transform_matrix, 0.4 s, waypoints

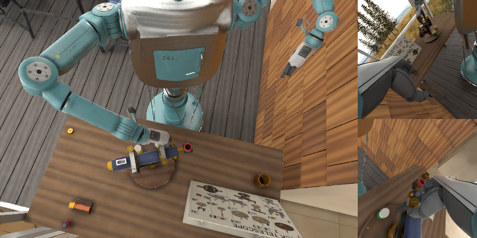R 417 -103 233, 0 0 -100, 20 98 0, 23, tips 15 20 124, 15 73 125, 6 44 74. L 171 460 305, 0 0 -100, -77 64 0, 33, tips 15 -14 124, 15 -80 125, 6 -44 74. Base. Camera 645 -72 1122, -34 6 -94, 10 99 2
right matrix: -0.980 0.201 0.002 0.417 0.201 0.980 -0.002 -0.103 -0.002 -0.001 -1.000 0.233; gripper: 0.023; thumb: 0.015 0.020 0.124; index: 0.015 0.073 0.125; middle: 0.006 0.044 0.074
left matrix: -0.639 -0.769 0.002 0.171 -0.769 0.639 -0.001 0.460 0.000 -0.002 -1.000 0.305; gripper: 0.033; thumb: 0.015 -0.014 0.124; index: 0.015 -0.080 0.125; middle: 0.006 -0.044 0.074
base: 0.000 0.000 0.000

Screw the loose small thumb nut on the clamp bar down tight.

right matrix: -0.982 -0.188 0.001 0.417 -0.188 0.982 -0.002 -0.103 -0.001 -0.002 -1.000 0.232
left matrix: -0.638 -0.770 0.004 0.172 -0.770 0.638 -0.002 0.460 -0.001 -0.005 -1.000 0.304; index: 0.016 -0.080 0.125
base: 0.000 0.000 0.001
